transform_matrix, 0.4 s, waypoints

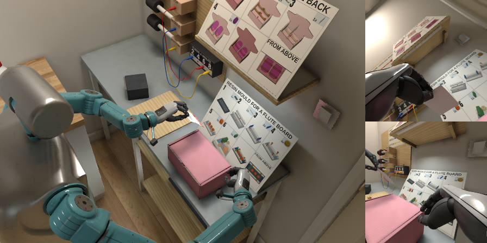R 612 -260 150, 3 71 -71, 91 27 30, 9, tips 15 35 124, 21 58 126, 4 58 125. L 594 11 259, 78 -8 -62, -62 -3 -78, 0, tips 15 -40 124, 20 -50 125, 4 -53 124. Base. Camera 75 -705 1204, 39 55 -74, 83 -56 2
right matrix: -0.406 0.914 0.026 0.612 0.653 0.270 0.708 -0.260 0.639 0.304 -0.706 0.150; gripper: 0.009; thumb: 0.015 0.035 0.124; index: 0.021 0.058 0.126; middle: 0.004 0.058 0.125
left matrix: -0.047 -0.620 0.783 0.594 -0.996 -0.027 -0.082 0.011 0.072 -0.784 -0.616 0.259; gripper: 0.000; thumb: 0.015 -0.040 0.124; index: 0.020 -0.050 0.125; middle: 0.004 -0.053 0.124
base: 0.000 0.000 0.000

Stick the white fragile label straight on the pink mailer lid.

right matrix: -0.406 0.914 0.026 0.612 0.653 0.270 0.708 -0.260 0.640 0.305 -0.706 0.150; gripper: 0.008; index: 0.021 0.059 0.126; middle: 0.004 0.058 0.126
left matrix: 0.011 -0.643 0.766 0.586 -0.998 -0.058 -0.034 -0.097 0.066 -0.764 -0.642 0.239; thumb: 0.016 -0.048 0.121; index: 0.020 -0.042 0.121; middle: 0.004 -0.050 0.122
